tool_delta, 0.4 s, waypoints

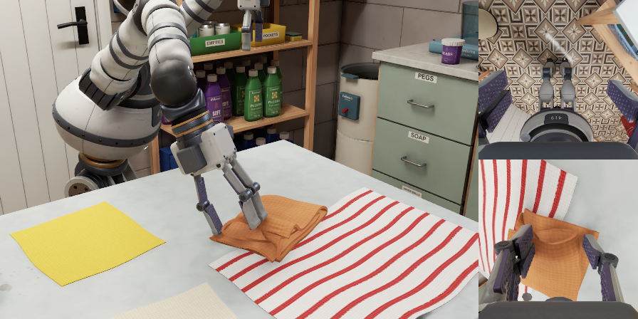R -10 408 753, 39 90 -20, -80 44 41, 66. L 26 255 1390, 0 100 0, -16 0 -99, 120. Camera 451, 0 38 93, 100 1 0

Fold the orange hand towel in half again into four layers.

R500496499518499500478 L500500500
